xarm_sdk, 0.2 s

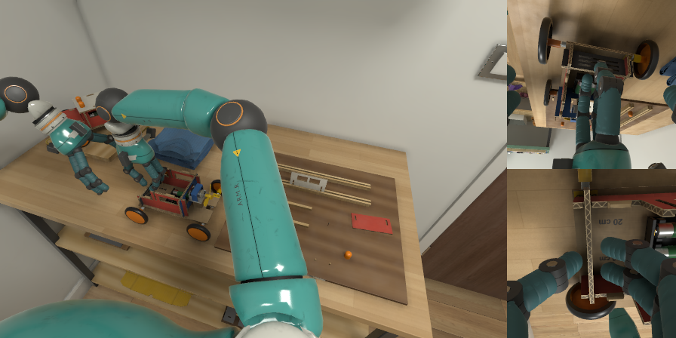R 518 82 80, -2 -5 -100, -25 -97 6, 14, tips 0 -16 145, 12 15 146, -12 15 146. L 513 156 139, -4 -57 -82, 100 -7 0, 120, tips 0 69 145, 12 -68 146, -12 -68 146. Base. Camera 40 -194 621, 71 -1 -71, 2 -100 3
right.set_servo_cartesian([517.7, 82.2, 80.3, 176.6, 0.5, -14.6])
right.set_gripper_position(96)
right.move_thumb(0.0, -16.1, 144.9)
right.move_index(11.5, 15.5, 146.3)
right.move_middle(-11.5, 14.9, 146.3)
left.set_servo_cartesian([513.2, 155.7, 138.9, -179.8, 35.0, 85.9])
left.set_gripper_position(807)
left.move_thumb(0.0, 69.1, 145.2)
left.move_index(11.5, -68.1, 146.5)
left.move_middle(-11.5, -67.6, 146.5)
base.move(0.0, 0.0, 0.0)

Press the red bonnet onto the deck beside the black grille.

right.set_servo_cartesian([517.5, 82.2, 89.7, 176.6, 0.5, -14.6])
right.set_gripper_position(98)
right.move_thumb(0.0, -16.4, 144.9)
right.move_index(11.5, 15.6, 146.2)
right.move_middle(-11.5, 15.0, 146.2)
left.set_servo_cartesian([513.1, 155.6, 138.9, -179.8, 34.9, 85.9])
left.set_gripper_position(805)
left.move_thumb(0.0, 69.0, 145.2)
left.move_index(11.5, -68.2, 146.1)
left.move_middle(-11.5, -68.0, 146.2)
base.move(0.0, -0.1, 0.0)
